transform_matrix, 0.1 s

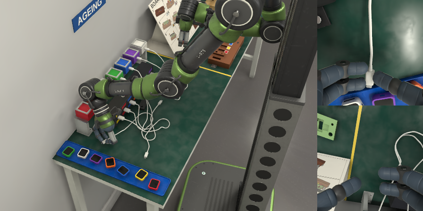R 337 -290 157, 8 1 -100, -15 99 0, 22, tips 0 -20 130, 12 19 131, -12 19 131. L 518 251 24, 2 10 -99, -86 51 4, 7, tips 0 12 129, 12 -12 131, -12 -12 130. Base. Camera 36 1174 1292, 19 -67 -72, -96 -27 0
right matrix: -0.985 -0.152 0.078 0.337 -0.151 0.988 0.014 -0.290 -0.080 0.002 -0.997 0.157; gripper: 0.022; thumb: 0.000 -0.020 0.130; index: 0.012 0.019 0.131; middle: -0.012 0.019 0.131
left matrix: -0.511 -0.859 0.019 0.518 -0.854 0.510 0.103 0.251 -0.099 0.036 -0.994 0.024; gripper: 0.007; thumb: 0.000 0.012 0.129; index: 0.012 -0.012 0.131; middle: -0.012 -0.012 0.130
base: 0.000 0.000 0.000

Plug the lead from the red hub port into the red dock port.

right matrix: -0.985 -0.152 0.079 0.337 -0.151 0.988 0.014 -0.290 -0.080 0.002 -0.997 0.157; middle: -0.012 0.020 0.131
left matrix: -0.605 -0.789 0.106 0.521 -0.768 0.613 0.183 0.246 -0.209 0.029 -0.977 0.049; gripper: 0.000; thumb: 0.000 0.009 0.128; index: 0.012 -0.007 0.129; middle: -0.012 -0.010 0.129
